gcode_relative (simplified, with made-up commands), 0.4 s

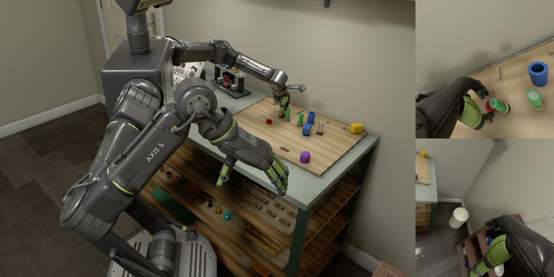R 316 -463 358, 0 0 -100, 100 0 0, 96, tips 15 -12 123, 21 106 124, 4 106 125, -13 107 122, -28 104 102. L 571 415 46, 0 0 -100, -41 -91 0, 38, tips 15 -21 124, 23 -74 125, 6 -73 126, -10 -40 66, -22 -39 60. Base. Camera 243 -973 801, -2 84 -55, 100 1 -1

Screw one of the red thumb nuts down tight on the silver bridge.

T2 G91 G1 X-1.3 Y-0.9 Z-16.5 A-0.2 B0.2 C0.0 S16.1
T2 M100 (thumb) -0.1 -11.7 0.0
T2 M100 (index) 0.0 11.6 0.0
T2 M100 (middle) 0.0 12.1 -0.6
